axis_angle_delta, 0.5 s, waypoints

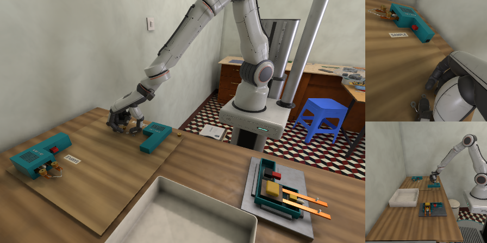R 554 -369 9, 7 -1 -100, 60 -80 5, 10, tips 24 44 155, 25 89 157, 9 61 105, -14 57 94, -31 56 84. Base. Camera 925 174 433, -71 -48 -51, -57 82 0

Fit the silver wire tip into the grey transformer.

position: 0.0 0.0 -0.3; rotation: 0.44 -0.76 -0.48 0.1; gripper: 1.0; thumb: 0.0 0.0 0.0; index: -0.1 0.0 0.0; middle: 0.0 0.0 0.0; ring: 0.0 0.0 0.0; little: 0.0 0.0 0.0
base: 0.0 0.0 0.0
